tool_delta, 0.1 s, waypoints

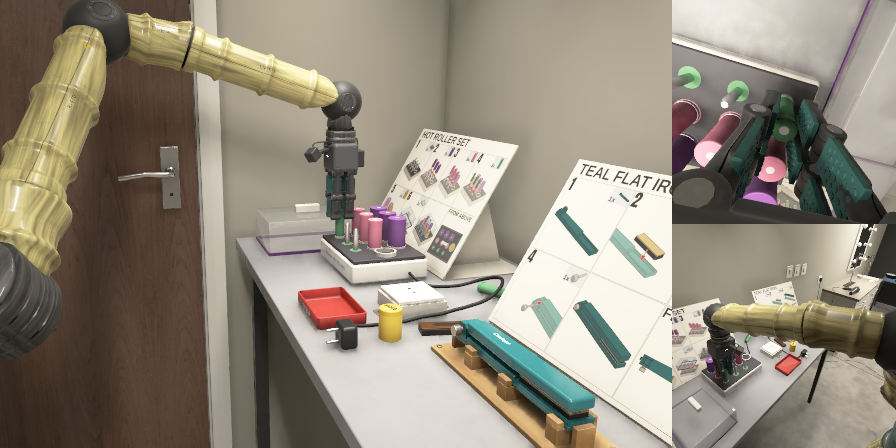R 11 278 1292, 0 100 0, -30 0 95, 18. Camera 1240, 0 23 97, 100 -1 0

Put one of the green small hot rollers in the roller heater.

R500500501501500500511
